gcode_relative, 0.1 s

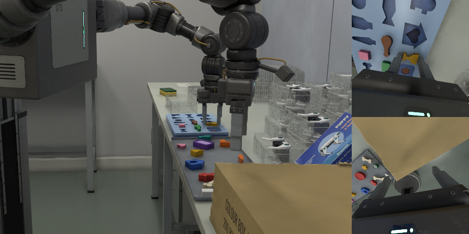R 582 -206 204, 0 0 -100, 0 -100 0, 110. L 413 601 41, 0 -1 -100, 95 33 0, 42. Camera 656 -1138 452, -21 95 -22, 98 22 2

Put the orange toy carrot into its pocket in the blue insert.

T2 G91 G1 X0.1 Y-0.3 Z2.3 A0.0 B0.0 C0.0 S52.4
